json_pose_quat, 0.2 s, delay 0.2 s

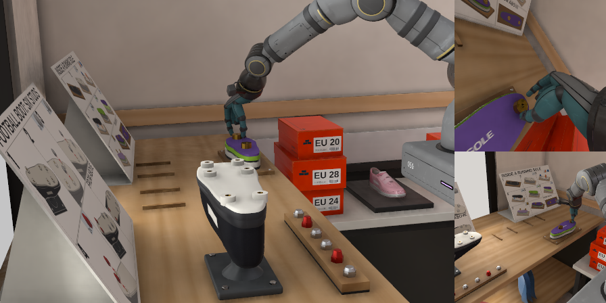R 502 -358 60, 0 0 -100, 34 -94 0, 20, tips 5 15 104, 13 58 105, 6 37 62. Base. Camera 783 1210 396, -16 -96 -23, -98 17 -3
{"arm": {"position": [0.502, -0.358, 0.060], "rotation": [0.002, -0.985, -0.175, 0.002], "gripper": 0.020, "thumb": [0.005, 0.015, 0.104], "index": [0.013, 0.058, 0.105], "middle": [0.006, 0.037, 0.062]}, "base": [0.000, 0.000, 0.000]}

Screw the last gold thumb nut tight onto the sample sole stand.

{"arm": {"position": [0.505, -0.326, 0.061], "rotation": [0.000, -0.985, -0.175, -0.002], "gripper": 0.014, "thumb": [0.016, 0.022, 0.104], "index": [0.013, 0.059, 0.105]}}
